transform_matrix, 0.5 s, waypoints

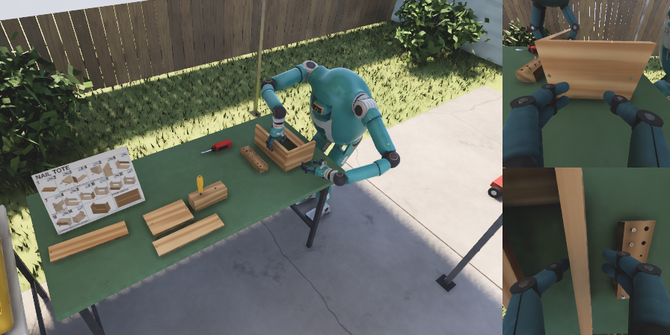R 517 50 111, 0 0 -100, 100 0 0, 48, tips 0 -33 145, 12 32 147, -12 31 147. L 422 239 82, 5 -96 -26, -100 -4 -4, 50, tips 0 34 145, 12 -33 146, -12 -33 146. Base. Camera 1526 1211 1359, -43 -59 -68, -83 55 5
right matrix: -0.002 1.000 -0.003 0.517 1.000 0.002 0.003 0.050 0.003 -0.003 -1.000 0.111; gripper: 0.048; thumb: 0.000 -0.033 0.145; index: 0.012 0.032 0.147; middle: -0.012 0.031 0.147
left matrix: -0.028 -0.998 0.048 0.422 -0.264 -0.039 -0.964 0.239 0.964 -0.039 -0.263 0.082; gripper: 0.050; thumb: 0.000 0.034 0.145; index: 0.012 -0.033 0.146; middle: -0.012 -0.033 0.146
base: 0.000 0.000 0.000

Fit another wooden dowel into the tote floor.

right matrix: -0.064 0.998 0.026 0.531 0.998 0.064 -0.016 0.044 -0.018 0.025 -1.000 0.187; gripper: 0.009; thumb: 0.000 -0.008 0.140; index: 0.012 0.012 0.143; middle: -0.012 0.010 0.143
left matrix: -0.028 -0.998 0.048 0.422 -0.265 -0.039 -0.964 0.239 0.964 -0.040 -0.263 0.083; gripper: 0.051; index: 0.012 -0.034 0.146
